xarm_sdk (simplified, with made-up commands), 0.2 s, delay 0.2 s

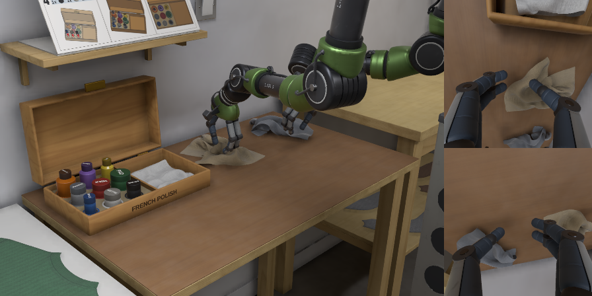R 516 -113 910, 24 10 -97, -1 99 10, 45, tips 0 -31 146, 12 30 147, -12 30 147. L 560 147 907, 13 -3 -99, 99 7 13, 36, tips 0 27 146, 12 -26 147, -12 -26 147. Base. Camera -584 1125 1527, 70 -60 -39, -65 -76 1
right.set_servo_cartesian([515.7, -112.7, 910.4, 174.0, 13.8, 178.9])
right.set_gripper_position(301)
right.move_thumb(0.0, -31.3, 145.6)
right.move_index(11.5, 30.5, 146.8)
right.move_middle(-11.5, 30.5, 146.7)
left.set_servo_cartesian([560.3, 147.1, 906.7, 172.4, 2.1, 93.6])
left.set_gripper_position(244)
left.move_thumb(0.0, 27.4, 145.7)
left.move_index(11.5, -25.8, 147.0)
left.move_middle(-11.5, -25.9, 146.8)
base.move(0.0, 0.0, 0.0)

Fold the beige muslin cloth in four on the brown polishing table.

right.set_servo_cartesian([527.5, -117.3, 903.1, 163.1, 6.5, 125.7])
right.set_gripper_position(319)
right.move_thumb(0.0, -32.2, 145.6)
right.move_index(11.5, 31.3, 146.8)
right.move_middle(-11.5, 31.4, 146.7)
left.set_servo_cartesian([581.7, 153.2, 898.6, 173.0, 1.0, 93.6])
left.set_gripper_position(245)
left.move_thumb(0.0, 27.1, 145.7)
left.move_index(11.5, -25.6, 147.0)
left.move_middle(-11.5, -26.9, 146.8)
base.move(0.0, 0.1, 0.0)
